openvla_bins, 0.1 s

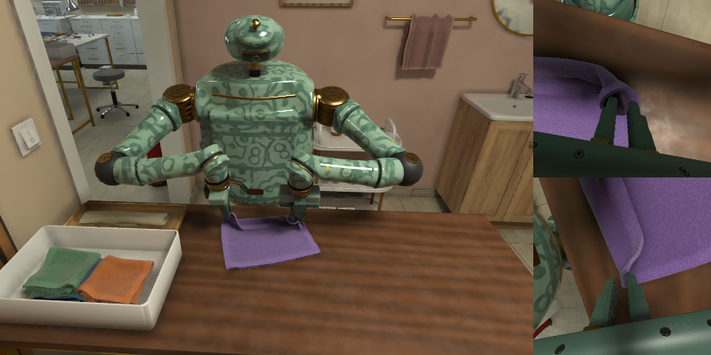R -120 104 1054, 10 71 70, -5 71 -70, 15. L 92 120 1040, 1 71 71, 100 2 -4, 15. Base. Camera 686, 0 -86 -51

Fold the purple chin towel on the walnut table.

128 128 128 128 128 128 70 128 128 128 128 128 128 70 128 128 128
